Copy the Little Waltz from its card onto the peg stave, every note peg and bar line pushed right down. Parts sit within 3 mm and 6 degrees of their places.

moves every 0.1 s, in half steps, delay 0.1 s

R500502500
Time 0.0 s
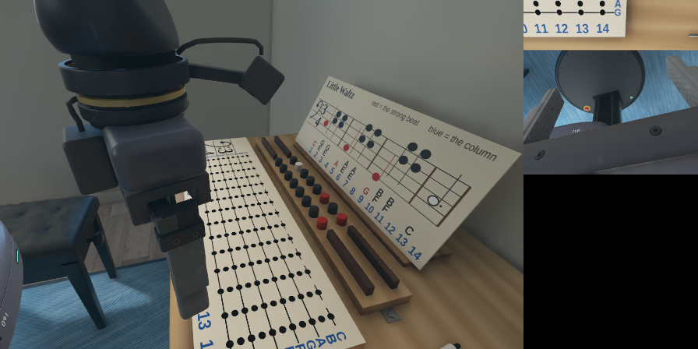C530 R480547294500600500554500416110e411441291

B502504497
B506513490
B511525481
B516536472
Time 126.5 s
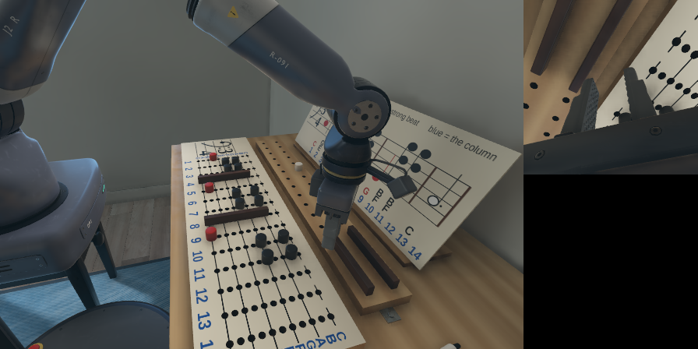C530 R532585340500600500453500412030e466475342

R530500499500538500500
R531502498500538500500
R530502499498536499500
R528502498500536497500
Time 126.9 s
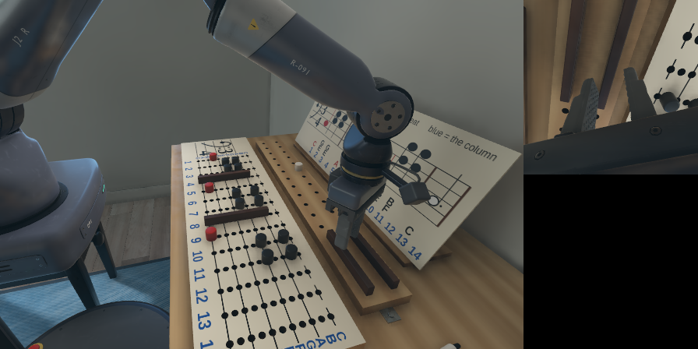C530 R539585340499600500430499429030e470480342

R530500499501538498500
R530502496500538500500
R528504498500536500500
R524508500500536500500
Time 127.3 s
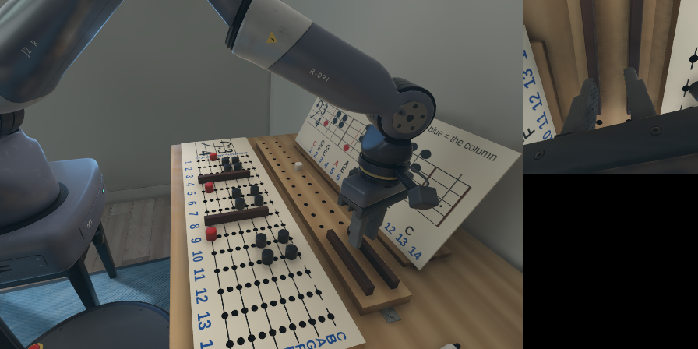C530 R546585339500600500413500451030e473485342

R516512500498528499500
R508516499498520499500
R503510500501512498500
R501504498
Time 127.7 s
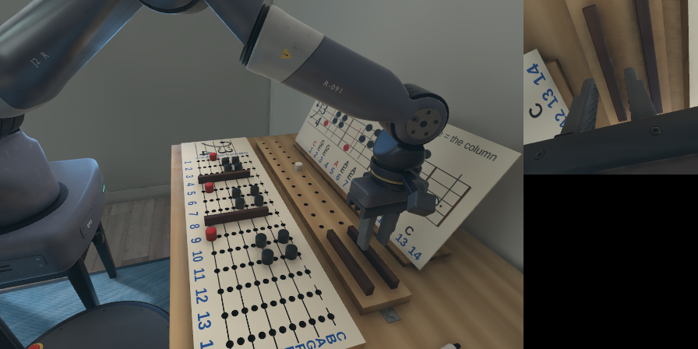C530 R550588339500600499404500472030e476490342

R498500499500500500500
hold
R499504502
R499518502
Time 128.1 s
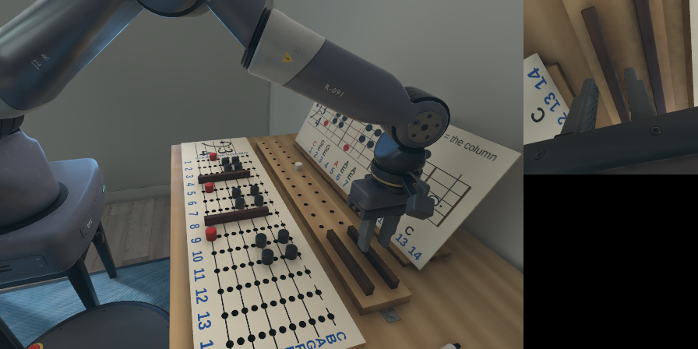C530 R550588339500600500404500473030e476490342

R499532502
R498530499
R498520499
hold
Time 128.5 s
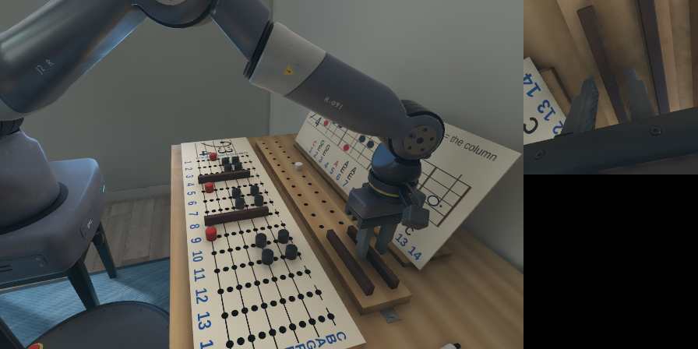C530 R550593339500600500404500473030e477493342

hold
R500502500500498500470
hold
R497502500500500500500
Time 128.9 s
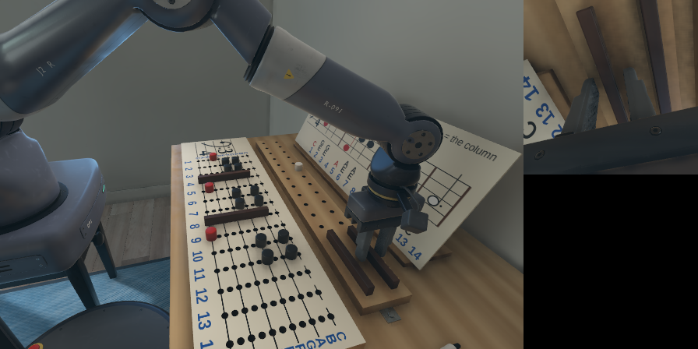C530 R550594339500600500404500473025e477494342

R497500500
hold
hold
hold
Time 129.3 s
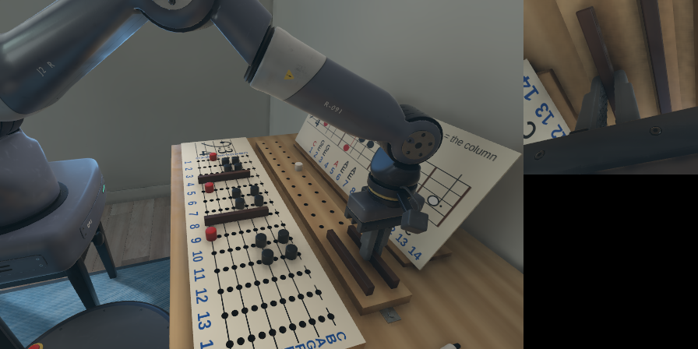C530 R550594339500600500404500473011e477494342

hold
R498484499
R498466499
R496454499500492500500
R491456498500484500500
R480466496500474500500
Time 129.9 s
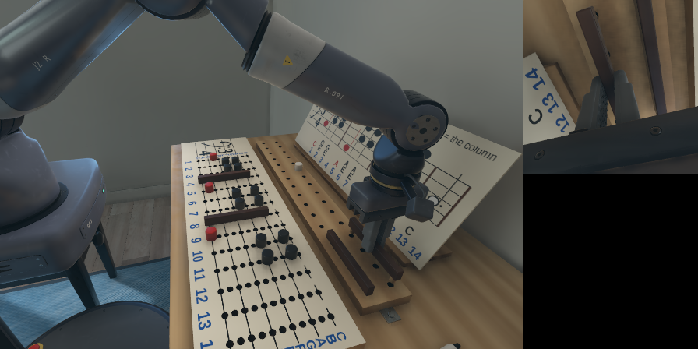C530 R550588339500600500405500470011e476490342

R468478491500466500500
R459488489500462500500
R454496486500462500500
R451500487500464500500
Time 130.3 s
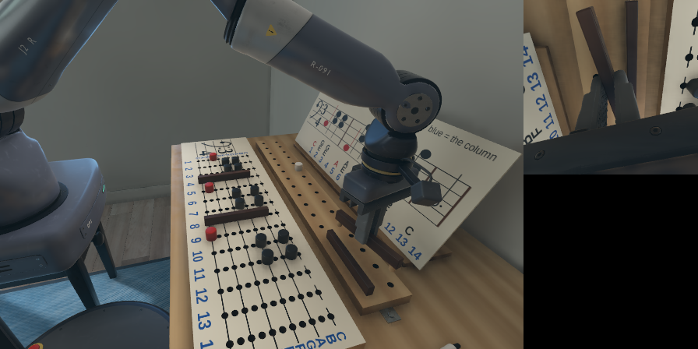C530 R544582338500600500414500449011e471482341

R451502487502464501500
R451502487502464501500
R451500487500464500500
R451500487500462500500
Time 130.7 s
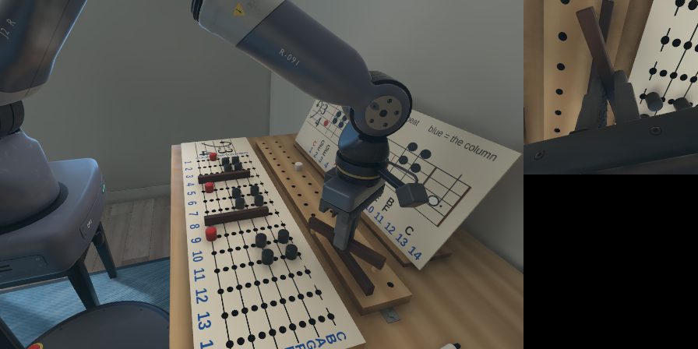C530 R534582335500600500432500427011e466475339

R452500488500462500500
R452502488500464500500
R451500487500464500500
R451500487499464502500
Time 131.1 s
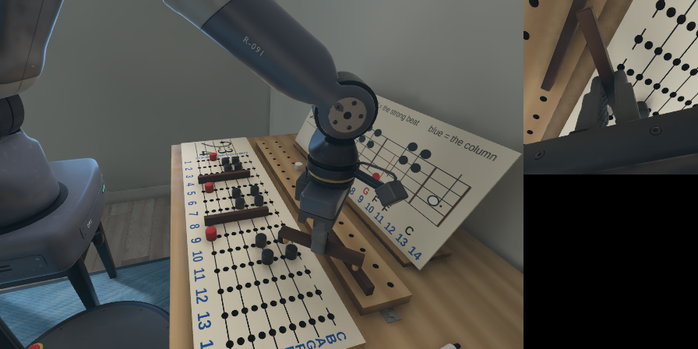C530 R523582332501600500455500410011e460468338

R451500487499462502500
R452502488500462500500
R451502487502464501500
R451500487502464501500
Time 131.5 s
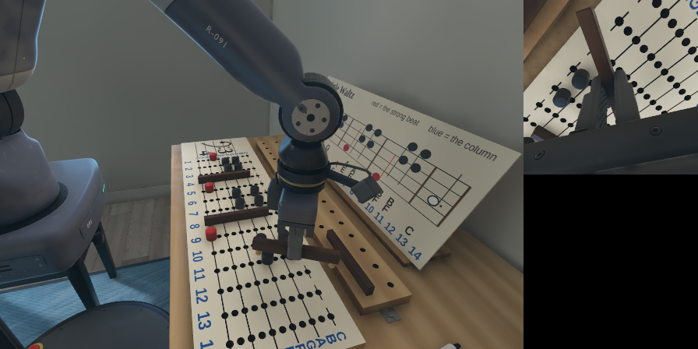C530 R513582329500600500482500402011e455463336

R454500486500462500500
R457508489500462500500
R465516491500464500500
R476530495500472500500
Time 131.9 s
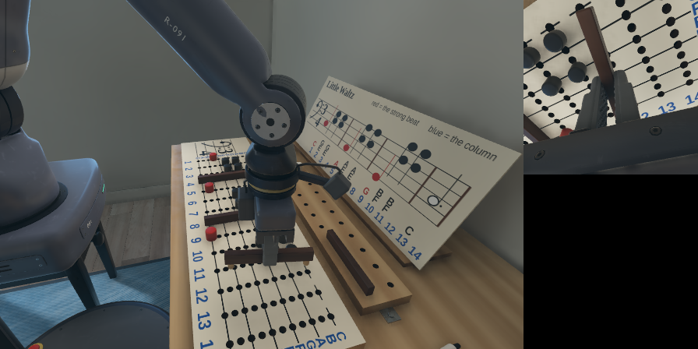C530 R503583326500600500511500401011e451460334

R484538497500480500500
R494528498500490500500
hold
hold
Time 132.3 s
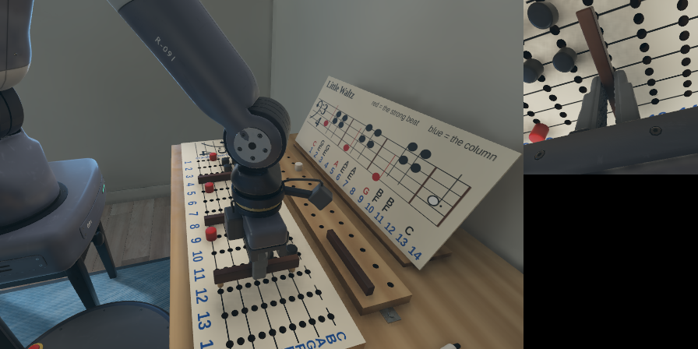C530 R500589325500600500527500404011e453462333

R497502500500500500500
hold
R497510500
R497520500
R498524499
R498522499
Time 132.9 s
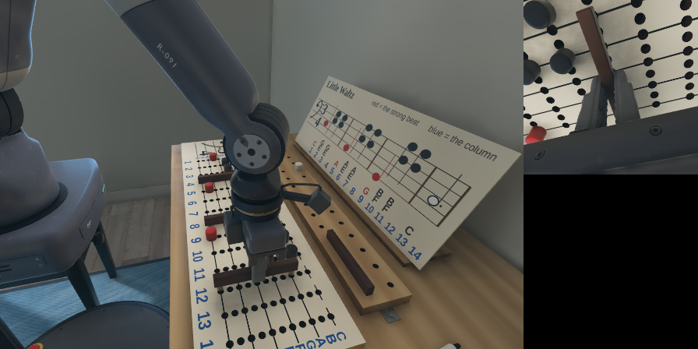C530 R499591325500600500527500404011e454463333

R497518500
R497514500
hold
hold
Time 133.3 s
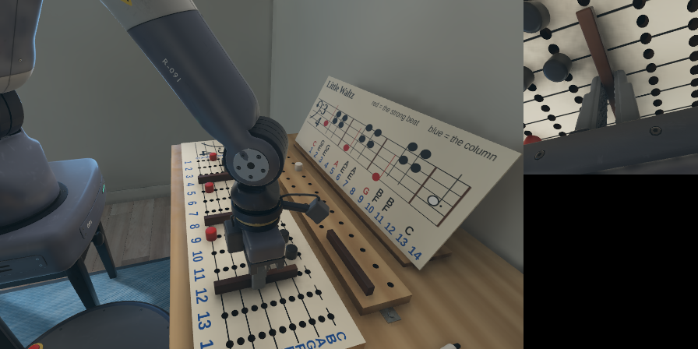C530 R499594325500600500527500404011e456465333

R498506499500500500519
hold
hold
hold
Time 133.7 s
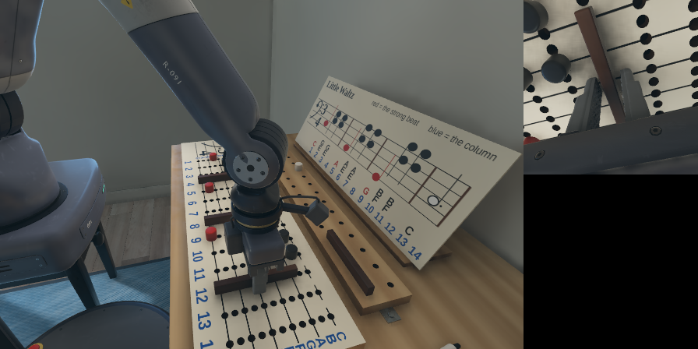C530 R499595325500600500527500404028e457465332

R499500502
hold
hold
hold
R498484499
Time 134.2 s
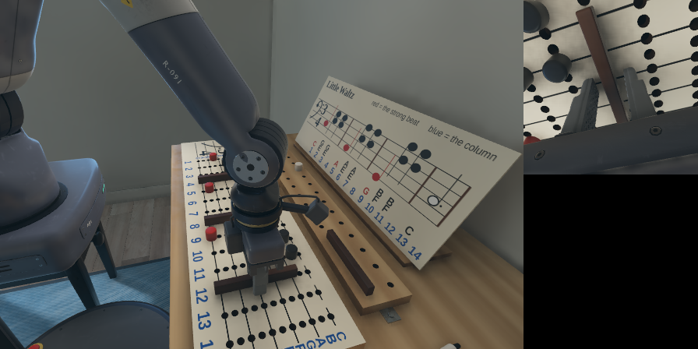C530 R499595325500600500527500404030e457465333

R500466503
R504462517
R510468538
R517478563
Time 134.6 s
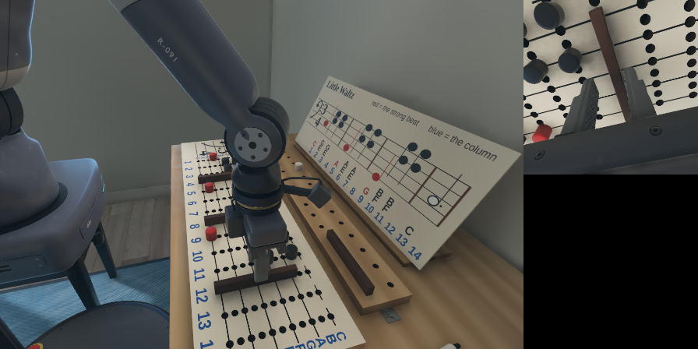C530 R500588327501600500527500404030e453462334

R525486585
R531494596
R530498603
R530500603
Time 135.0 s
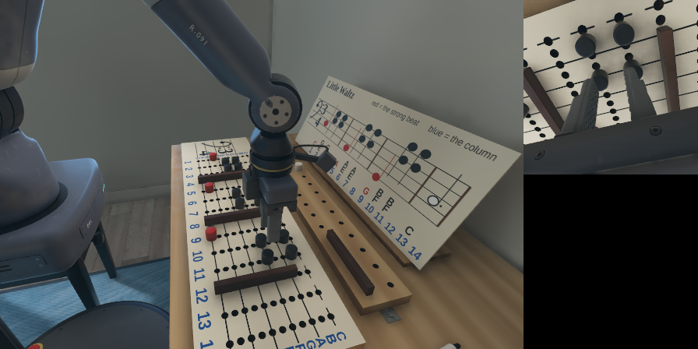C530 R506585347500600500527500404030e453461344

R530502603
R530502603
R530502600
R531502601
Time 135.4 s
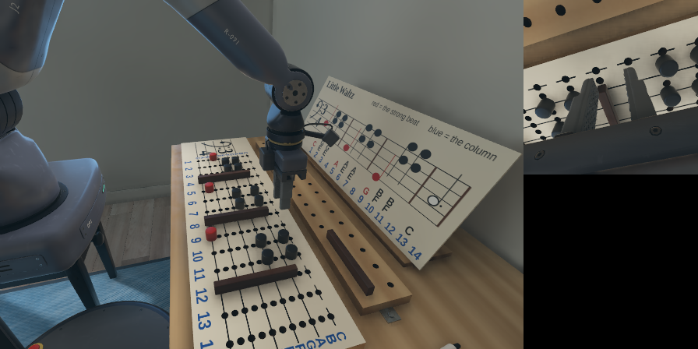C530 R512585369500600500527500404030e456465356

R532502604
R532500604
R530500603
R530502603
